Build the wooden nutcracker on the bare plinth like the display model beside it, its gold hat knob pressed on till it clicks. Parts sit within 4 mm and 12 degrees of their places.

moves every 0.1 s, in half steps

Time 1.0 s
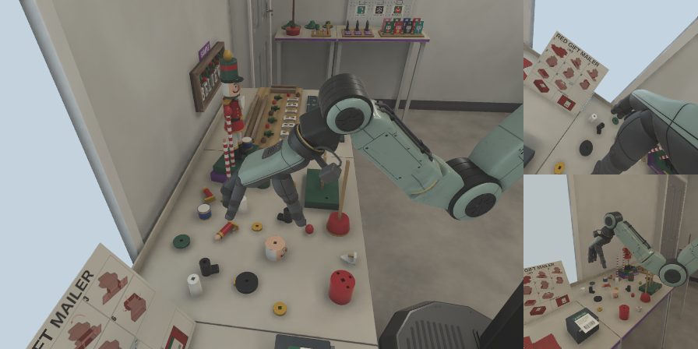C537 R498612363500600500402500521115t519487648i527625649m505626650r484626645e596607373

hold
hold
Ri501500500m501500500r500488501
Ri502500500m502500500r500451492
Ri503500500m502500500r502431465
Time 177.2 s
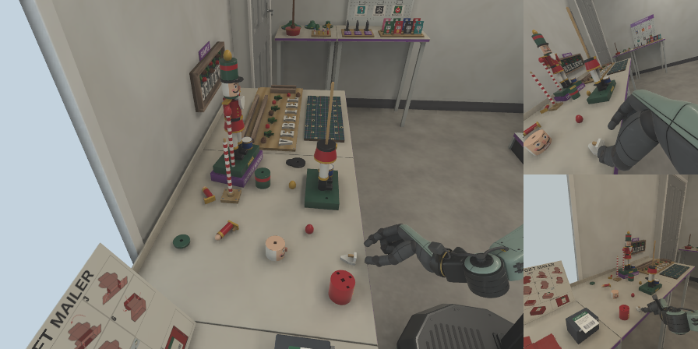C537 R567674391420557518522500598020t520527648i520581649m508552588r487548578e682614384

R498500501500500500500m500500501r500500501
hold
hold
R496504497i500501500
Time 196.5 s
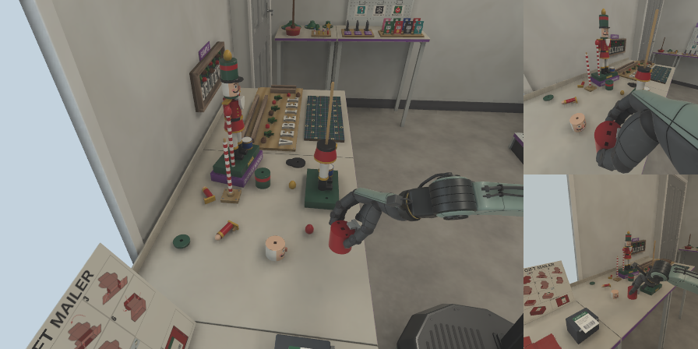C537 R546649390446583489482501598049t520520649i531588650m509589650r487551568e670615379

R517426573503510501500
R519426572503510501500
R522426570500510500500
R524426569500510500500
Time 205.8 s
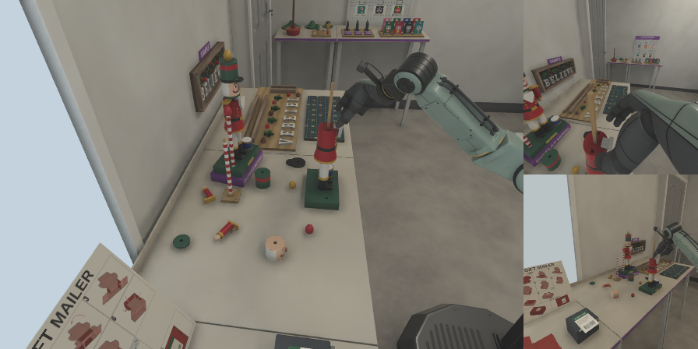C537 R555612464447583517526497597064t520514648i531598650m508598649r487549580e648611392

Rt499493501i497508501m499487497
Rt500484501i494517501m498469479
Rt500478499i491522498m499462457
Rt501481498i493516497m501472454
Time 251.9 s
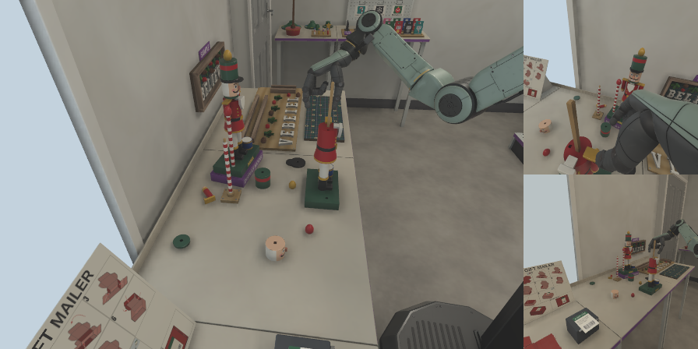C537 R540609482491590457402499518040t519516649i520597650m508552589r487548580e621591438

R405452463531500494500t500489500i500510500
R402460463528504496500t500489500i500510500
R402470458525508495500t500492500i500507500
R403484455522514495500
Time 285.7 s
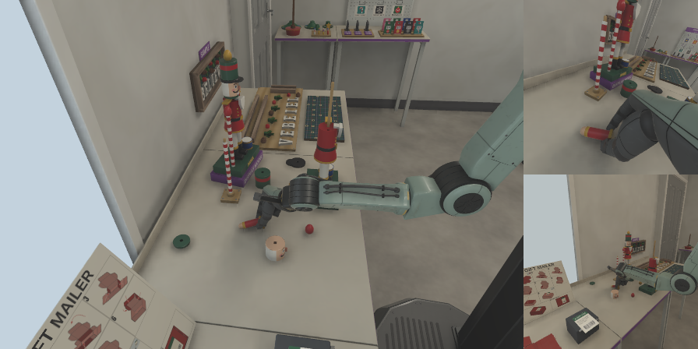C537 R494677426461592499498500600006t519538649i521574650m508552590r487548580e607621390

Rt502514495i502487495m500499496r500500496
Rt502515495i502486495
R500494500i502486496m500500496r500500496
R500484500m500500496r500500497
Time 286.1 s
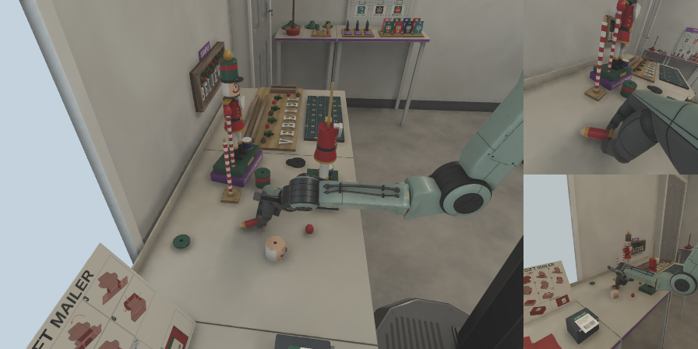C537 R494677426461592499498500600004t519540648i521574650m508552584r487549575e607621390

R500476500m500500496r500500497
R500474500m500500496r500501497
R500480500501498497500
R498488501500496496500m500500496r500501497
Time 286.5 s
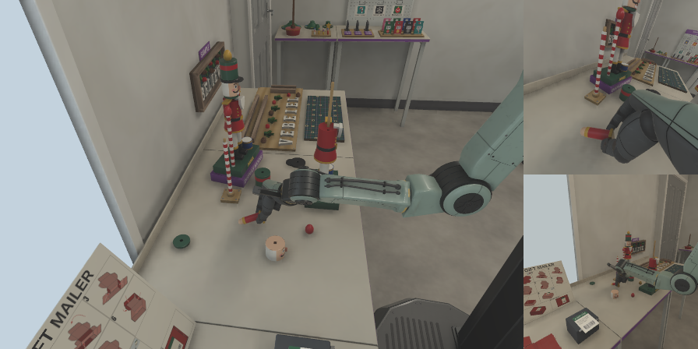C537 R494672426462592499497500600004t519540648i521574650m508552580r487549571e607621390

R499494503501492493500
R501494502501490490500m500501497r500501497
R504490503500488488500
R507484505501484486500
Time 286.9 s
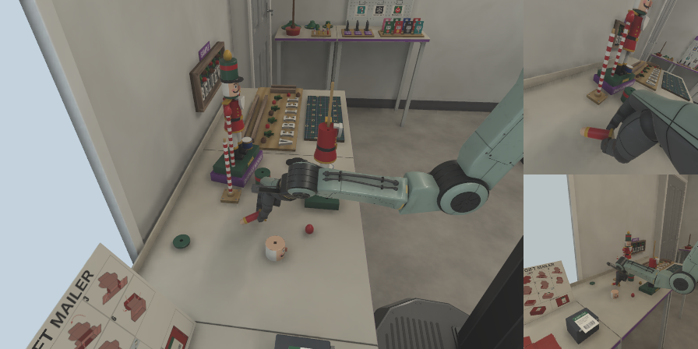C537 R495670426470595496488500599004t519540648i521574650m508553576r487551568e606621390

R510478506502482483500m500501499r500501499
R511472508505478479500
R514466508506476478500
R516462509506474478500
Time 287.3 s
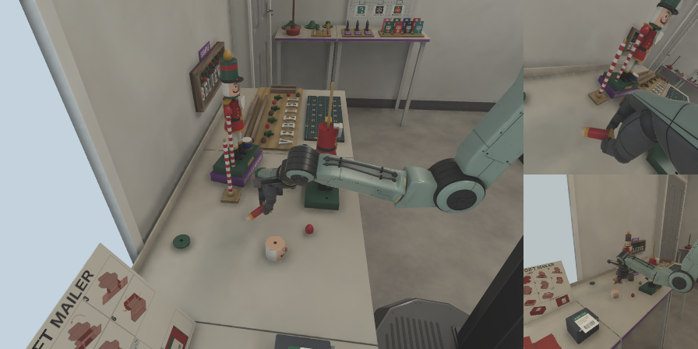C537 R498664428485599496471500596005t519540648i521574650m508554575r487551567e604620392

R519460510508474477500
R519458510510474476500
R519460510510472476500
R519460510511472478500
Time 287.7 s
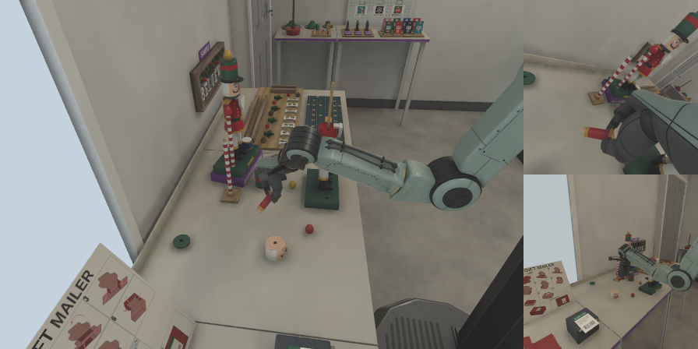C537 R503655430503600502452500588005t519540648i521574650m508554575r487551567e603619393

R520460512514474479500
R523458513514474479500
R522460511514474479500
R523460513516474480500
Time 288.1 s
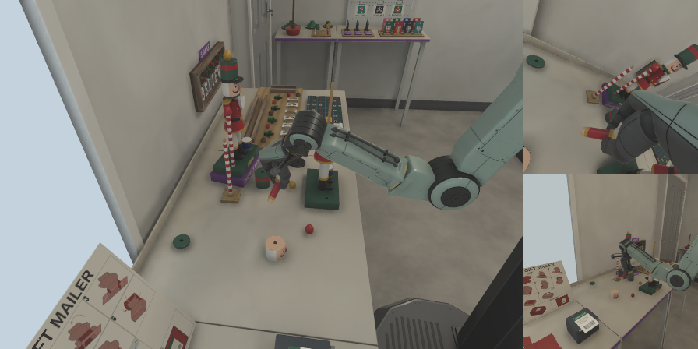C537 R509646433517597515435500576005t519540648i521574650m508554575r487551567e602619393

R524460514517472481500
R526460513518472483500
R528460514518474483500
R531462515519474485500
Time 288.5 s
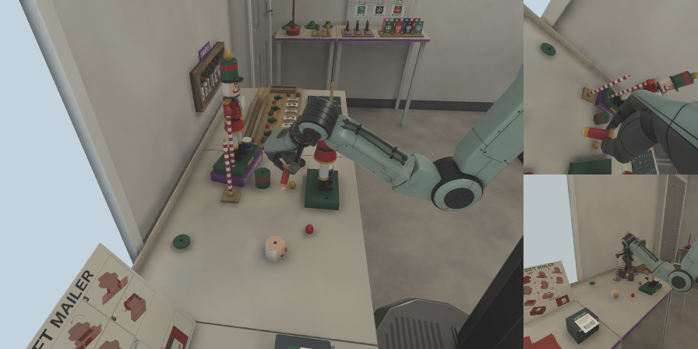C537 R515636437524592532420500561005t519540648i521574650m508554575r487551567e604620393

R533462518522474486500
R537460521522474486500
R540460524520474487500
R544460526521474488500
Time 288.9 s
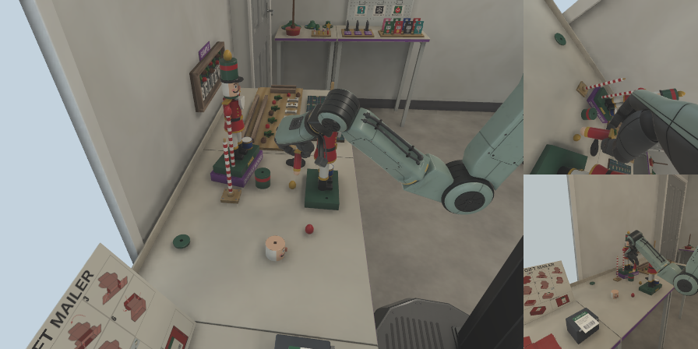C537 R524627443524582551410500543005t519540648i521574650m508554575r487551567e610622392

R549460528524474489500
R553458530525474491500
R553462530523474492500
R548468529521478493500
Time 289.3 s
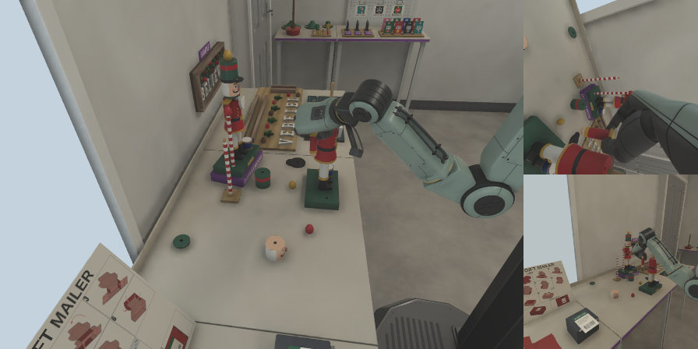C537 R535618450517570569403500524005t519540648i521574650m508554575r487551567e622624391

R535478522516484496500
R519490510512488498500
R506498503
R500500500504498500500
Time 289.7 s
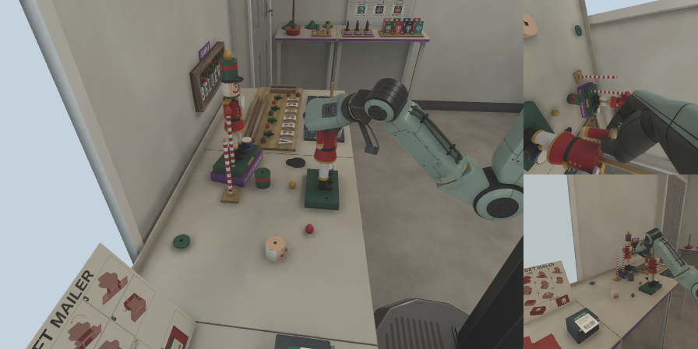C537 R539615452513565575401500517005t519540648i521574650m508554575r487551567e629625390

R500500500
hold
hold
hold
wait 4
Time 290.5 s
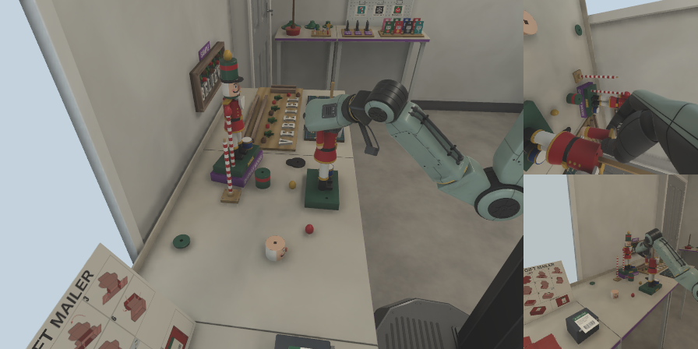C537 R539616452512564576401500516005t519540648i521574650m508554575r487551567e629625390

R511500503498498501500
R520500507497496504500
R526498511499496507500
R528500510499496507500
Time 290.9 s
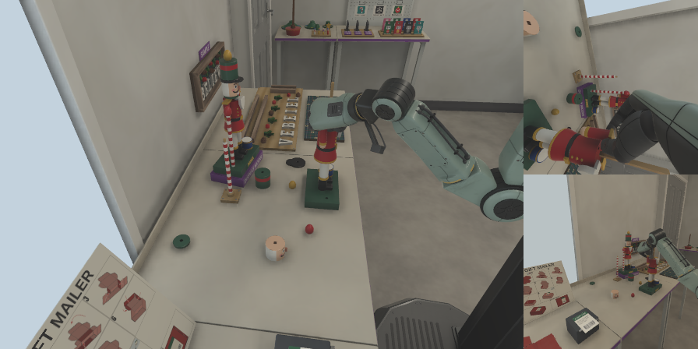C537 R542616454509565575401497514005t519540648i521574650m508554575r487551567e634626389

R522504506500496504500
R512510505
R504512503
R500512500
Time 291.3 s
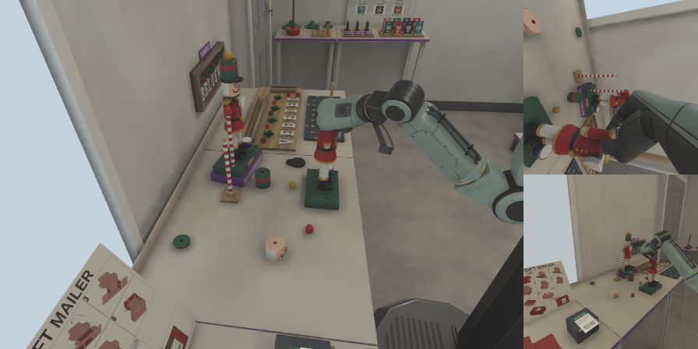C537 R545617455506565576401495512005t519540648i521574650m508554575r487551567e639626387

R500512500
R500510500
R500506500
hold
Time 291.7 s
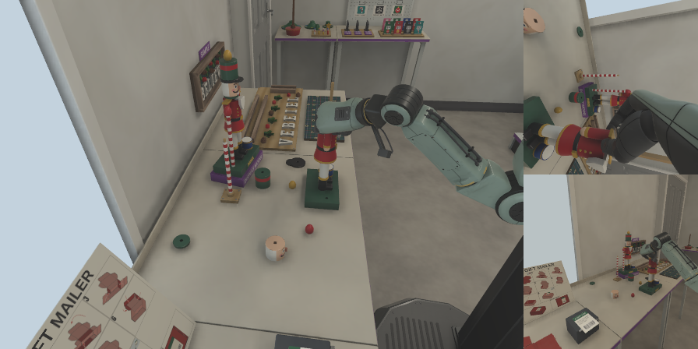C537 R545619455506565576401495512005t519540648i521574650m508554575r487551567e640626387

hold
R500508500t503513496i502485495
R500512500
R500512500
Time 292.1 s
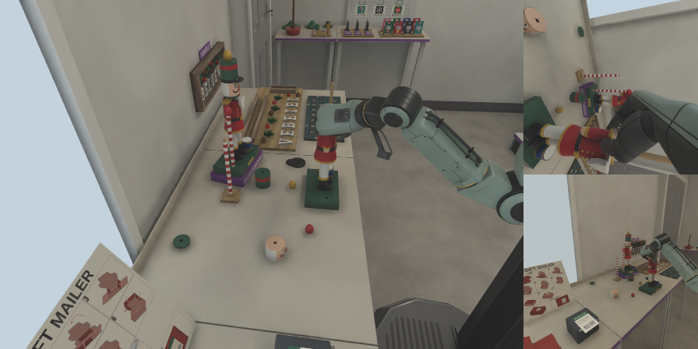C537 R545621455506565576401495512005t520540648i521573650m508554575r487551567e641626387

R499510498
hold
R500502500
hold
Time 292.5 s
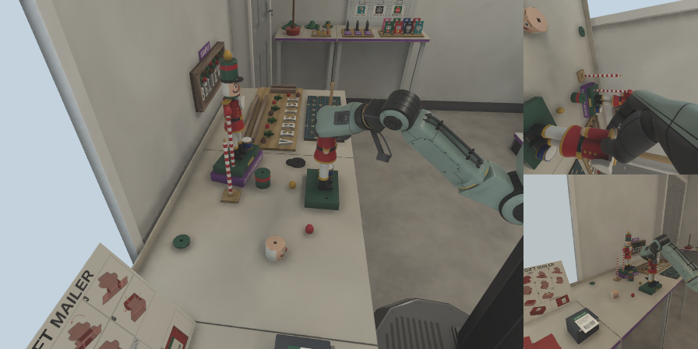C537 R545622455506565576401495512005t520540648i521573650m508554575r487551567e642626386

hold
Rt502511498i502489497
Rt501504499i501496499
Rt500499500i500501500
